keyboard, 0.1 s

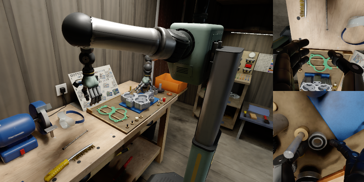R 119 594 1368, -1 100 -1, -94 -1 -35, 49, tips 0 -34 145, 23 103 129, 0 33 147, -23 103 129. L -236 400 761, 1 100 0, -79 1 61, 42, tips 0 31 144, 23 -30 146, 0 -29 146, -23 -29 146. Base. Camera 632, 2 40 92, 100 -4 0

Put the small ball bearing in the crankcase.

R> f1
